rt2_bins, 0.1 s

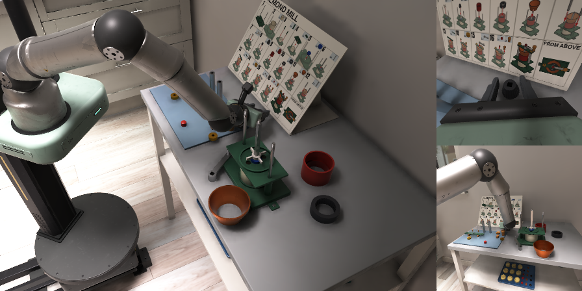R 604 320 32, 25 85 -47, 96 -28 0, 45. Camera 821 -591 806, -26 66 -71, 93 36 -1

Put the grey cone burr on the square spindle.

0 128 128 128 128 128 128 243
